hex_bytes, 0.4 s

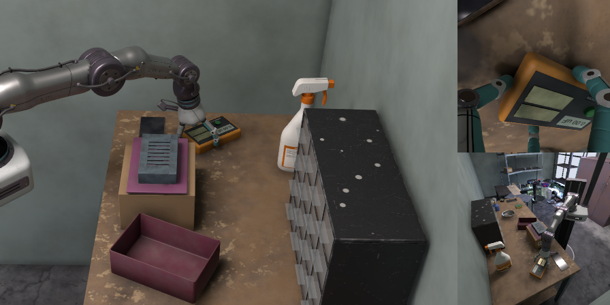R -26 1035 1417, 17 98 12, 78 -21 59, 83, tips 0 -33 122, 47 27 123, -50 29 123. Camera 1056, 4 61 80, 100 -6 0

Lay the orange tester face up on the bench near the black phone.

80080D7E58008008004B880077A80DA2A9088675CA91B84C
